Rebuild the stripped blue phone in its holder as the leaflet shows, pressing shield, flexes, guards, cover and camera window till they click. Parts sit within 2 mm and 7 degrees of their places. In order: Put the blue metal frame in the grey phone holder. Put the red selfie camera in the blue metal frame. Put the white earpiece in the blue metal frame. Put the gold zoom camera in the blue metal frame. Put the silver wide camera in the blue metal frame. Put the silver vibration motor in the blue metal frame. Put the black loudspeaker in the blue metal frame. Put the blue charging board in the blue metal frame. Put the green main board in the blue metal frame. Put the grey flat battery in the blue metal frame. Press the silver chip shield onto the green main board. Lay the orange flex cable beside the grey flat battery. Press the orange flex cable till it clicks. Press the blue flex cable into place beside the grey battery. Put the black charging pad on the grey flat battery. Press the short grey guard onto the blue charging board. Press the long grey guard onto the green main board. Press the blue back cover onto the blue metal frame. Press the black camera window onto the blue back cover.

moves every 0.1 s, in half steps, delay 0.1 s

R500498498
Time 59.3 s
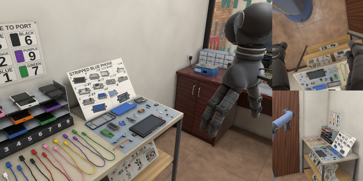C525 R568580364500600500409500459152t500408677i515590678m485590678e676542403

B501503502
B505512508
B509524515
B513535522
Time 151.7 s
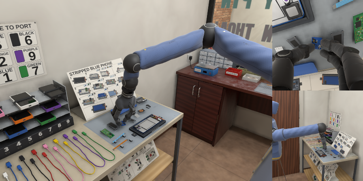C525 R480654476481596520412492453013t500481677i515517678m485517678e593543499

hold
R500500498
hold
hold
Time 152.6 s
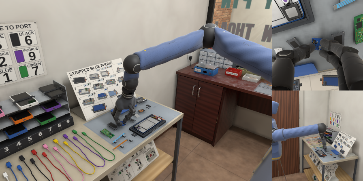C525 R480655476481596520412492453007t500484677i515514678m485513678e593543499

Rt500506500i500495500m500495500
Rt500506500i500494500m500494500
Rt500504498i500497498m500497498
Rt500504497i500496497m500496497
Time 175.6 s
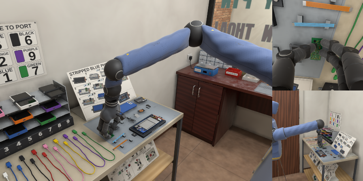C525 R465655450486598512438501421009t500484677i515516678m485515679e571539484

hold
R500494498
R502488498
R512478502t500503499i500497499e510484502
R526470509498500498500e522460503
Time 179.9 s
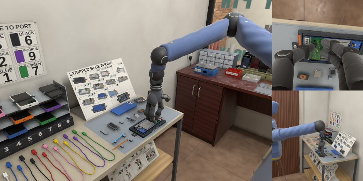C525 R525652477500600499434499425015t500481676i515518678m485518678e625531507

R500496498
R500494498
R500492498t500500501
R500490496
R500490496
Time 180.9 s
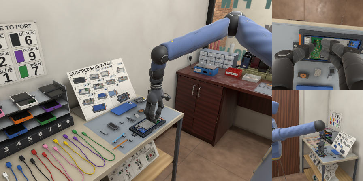C525 R525650477500600499434499425016t500480677i515518678m485518678e625530507

R496486510t500482500i500518500m500518500
R491484526500502500500
R486488551500504500500e500500500
R479494573502506500500e494498498
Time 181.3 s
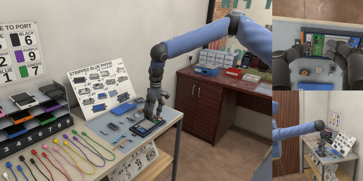C525 R524648482500600499433499426052t500462677i515536678m485536678e625529506

R472498587502506500500
R470498595502506500500
R472496597502506500500
R472496597504506500500e472510497
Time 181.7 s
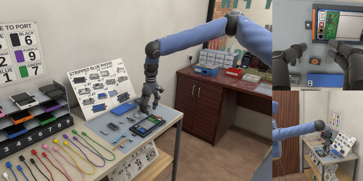C525 R518648501500600499430499429054t500461677i515537678m485537678e622530506

R470496595504506500500e464506493
R470496595504506500500e460510492
R470496595504506500500e456514492
R472498593504506500500e452518492
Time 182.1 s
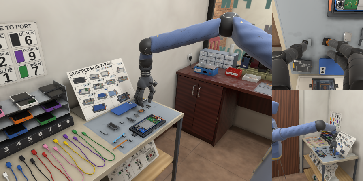C525 R512648522501600500427500432054t500461677i515537678m485537678e615531504

R472500589504506500500e448520490
R477502579504506500500
R482506557504504500500
R489508534
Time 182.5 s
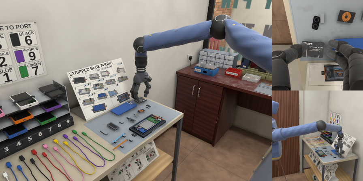C525 R506648541501600500424501435054t500461677i515537678m485537678e605535502

R496508512504502500500
R500506502
R500502498
hold
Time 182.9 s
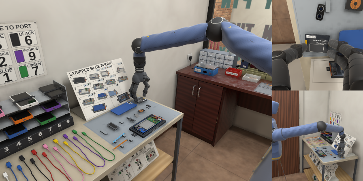C525 R505651544501600501423502436054t500461677i515537678m485537678e604536502

hold
hold
R500502496498500502500
R500508496496500502500
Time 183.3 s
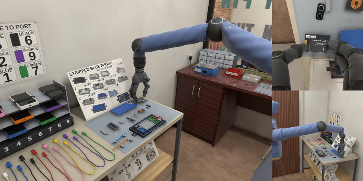C525 R505651544500600501423501436054t500461677i515537678m485537678e604537503

R502510498
R500506498
R500502496
R500502496
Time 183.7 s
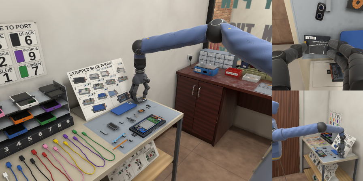C525 R505653544500600500423500436054t500461677i515537678m485537678e604538503

hold
hold
Rt500500499
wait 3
Rt500504500i500496500m500496500
Ri500495500m500495500
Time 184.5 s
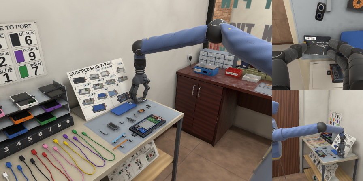C525 R505654544500600500423500436054t500461676i515537678m485537678e604539503

Ri500495500m500495500
Rt500500501i500499500m500499500
Rt500503499i500498499m500498499
Rt500506499i500497499m500496499
Rt500509498i500494499m500494499
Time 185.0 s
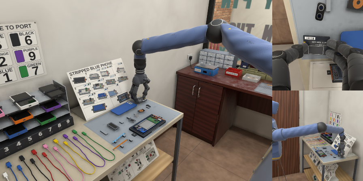C525 R505654544500600500423500436047t500464677i515533678m485533678e605539503

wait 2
R498492498
R500486494
R501476482
R503472466500498500500
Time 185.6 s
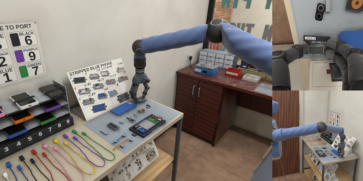C525 R505652543500600500423500436047t500464677i515533678m485533678e605537503

R506474438500496500500
R510480412500496500500e526482503
R510488396500496500500e524484503
R508492388498496500500e520488503
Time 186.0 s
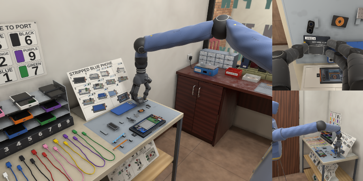C525 R507648526500600501425500434047t500464677i515533678m485533678e612532504

R511498386498494500500
R510498388498494498500
R511498386498494498500
R509496386
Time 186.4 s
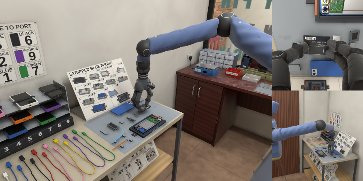C525 R510648503500600501428501431047t500464677i515533678m485534678e615530504

R511498384498496500500e496498498
R510498388498494500500e492496496
R508500394498494500500e484502495
R508504404496496498500e482506497
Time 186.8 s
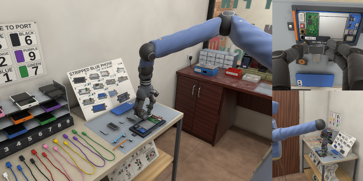C525 R512648480500600501430501428047t500464677i515533678m485534678e614529503

R507506430
R504504458498498500500
R501500480
hold
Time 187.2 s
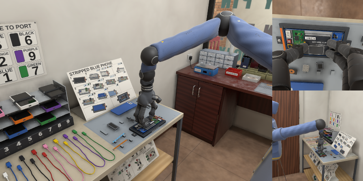C525 R514649470500600500431500427047t500465677i515533678m485534678e612530503

hold
hold
R500500496
R500504496
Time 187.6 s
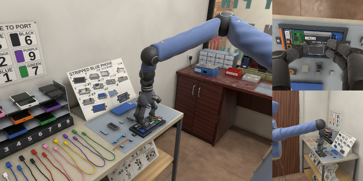C525 R513650469500600500431500427047t500465677i515533678m485534678e611530503

R500506498
R500506498
R500504498
R500502498
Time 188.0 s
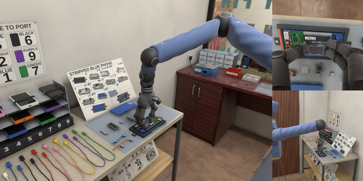C525 R513651469500600500431500427047t500465677i515533678m485534678e611531503

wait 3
Rt500507499m500494499
Rt500503499i500498499m500498499
Rt500499500i500502500m500502500
Rt500497500i500504500m500504500
hold
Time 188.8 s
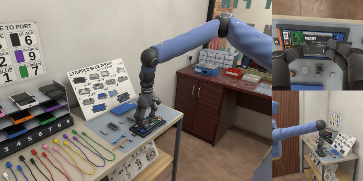C525 R513652470500600500431500427047t500464676i515534678m485534678e611531503

hold
Ri500501500m500501500
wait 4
R500496496
R500492496
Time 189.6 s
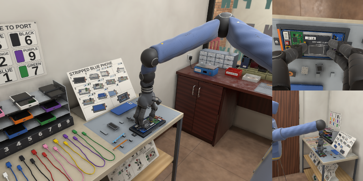C525 R513651469500600500431500427053t500462677i515537678m485537678e611531503

R500490498
R500490498
hold
hold
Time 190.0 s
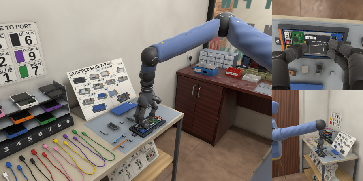C525 R514650469500600500431500427053t500462677i515537678m485537678e611530503

hold
R500494498t500508500i500491500m500491500
R498490500t500512500i500488500m500488500
R494486506502500502500t500512500i500488500m500488500
R489486518506502506500t500512500i500487500m500488500
R480490537510506510500t500505500i500496500m500496500
